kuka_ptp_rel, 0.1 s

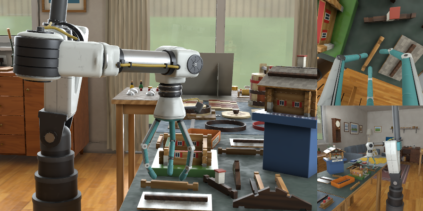R joints 103 84 -101 121 -92 86 -46, 391 -348 41, 0 0 -100, -12 -99 0, 51, tips 0 -16 199, 35 20 199, -35 20 200. Torso joints 253. Base. Camera 432 -1606 425, -5 99 -16, 100 6 1

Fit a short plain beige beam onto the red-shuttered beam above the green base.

GRIP(50.8)
